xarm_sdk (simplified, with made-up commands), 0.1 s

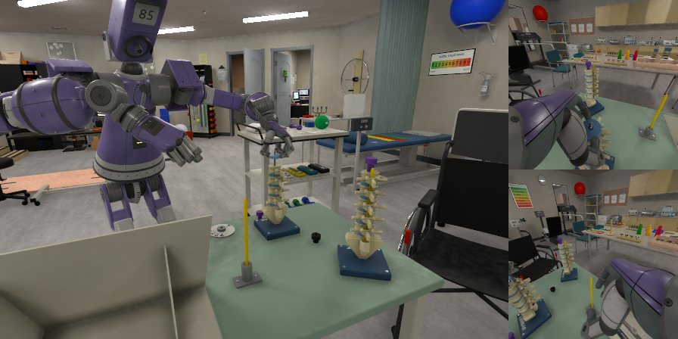R 543 -59 312, -8 56 -82, 99 14 0, 26, tips 16 19 106, 16 76 108, 6 44 74, -10 40 66. L 517 257 256, 16 -50 -85, -95 -30 0, 21, tips 16 -22 107, 17 -72 107, 6 -44 67, -10 -42 60. Base. Camera 1121 -370 473, -72 64 -28, 67 74 -2
right.set_servo_cartesian([542.5, -59.4, 311.9, -180.0, -34.6, 98.2])
right.set_gripper_position(232)
right.move_thumb(16.1, 18.5, 106.1)
right.move_index(16.2, 75.6, 107.5)
right.move_middle(6.2, 43.7, 74.1)
right.move_ring(-10.2, 40.2, 65.6)
left.set_servo_cartesian([517.4, 257.1, 255.6, -179.9, -32.0, -72.5])
left.set_gripper_position(186)
left.move_thumb(16.2, -21.8, 106.6)
left.move_index(16.7, -72.0, 107.1)
left.move_middle(6.3, -43.7, 67.3)
left.move_ring(-10.2, -41.5, 59.8)
base.move(0.0, 0.0, 0.0)

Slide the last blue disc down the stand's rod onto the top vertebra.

right.set_servo_cartesian([542.6, -59.3, 311.9, -180.0, -34.6, 98.2])
right.set_gripper_position(234)
right.move_thumb(16.0, 18.0, 106.5)
right.move_index(16.3, 75.3, 107.5)
right.move_middle(6.2, 43.7, 74.2)
right.move_ring(-10.2, 40.0, 65.4)
left.set_servo_cartesian([517.3, 256.8, 236.0, -179.9, -32.0, -72.5])
left.set_gripper_position(153)
left.move_thumb(16.1, -24.7, 105.4)
left.move_index(16.7, -69.8, 106.3)
left.move_middle(6.3, -43.7, 66.7)
left.move_ring(-10.2, -41.5, 59.9)
base.move(0.1, 0.2, 0.0)
